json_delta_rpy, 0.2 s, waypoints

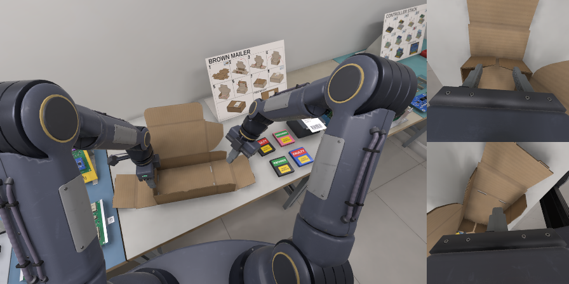R 441 -147 911, -11 43 -90, -83 -54 -15, 0. L 436 142 883, 1 1 -100, 100 2 1, 63. Base. Head -10 52. Camera 44 -14 1544, 61 -11 -79, -17 -98 0

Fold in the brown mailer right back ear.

{"right": {"position": {"x": 16.7, "y": -22.2, "z": 3.7}, "rotation": {"roll": 5.7, "pitch": 6.9, "yaw": -16.7}}, "left": {"position": {"x": -1.5, "y": -0.8, "z": -13.7}, "rotation": {"roll": -0.3, "pitch": 0.6, "yaw": 0.0}, "grip": 0.60}, "base": {"forward": -0.1, "left": 0.1, "turn_left": 0.0}, "head": {"pan": -0.1, "tilt": 0.0}}
